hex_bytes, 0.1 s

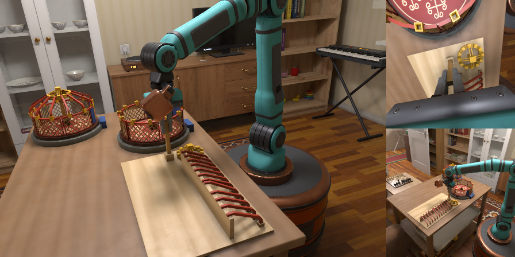R -105 369 844, 0 100 0, 94 0 35, 11. Base. Camera 489, -2 40 91, 100 6 0

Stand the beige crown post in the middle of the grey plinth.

8058067B1800800800FFF800800800
